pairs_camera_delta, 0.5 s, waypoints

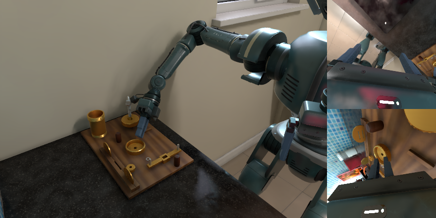R -88 93 861, -30 92 -27, 25 34 91, 14. L 309 107 466, 0 85 52, -91 -21 35, 110. Base. Camera 586, -1 -85 -52

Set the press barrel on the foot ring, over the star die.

R: position x=-2 y=-44 z=-24 rotation rx=+8.5 ry=-1.4 rz=-2.2 | L: position x=+0 y=+0 z=+0 | base forward=+0 left=+0 turn_left=+0.0
